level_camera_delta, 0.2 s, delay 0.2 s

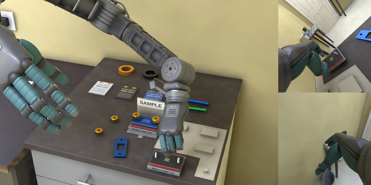R -112 304 485, 68 72 11, 25 -10 -96, 96, tips 15 -12 123, 21 106 124, 4 106 125, -13 107 122. L 90 702 814, 18 97 -18, 36 10 93, 15, tips 18 -25 106, 17 -68 108, 6 -43 74, -10 -40 66. Base. Camera 1547, 0 53 85, 100 1 0

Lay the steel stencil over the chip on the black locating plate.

R500500500 L501487504500497499509t498509504i498489505m500500500r500500500 B500500500
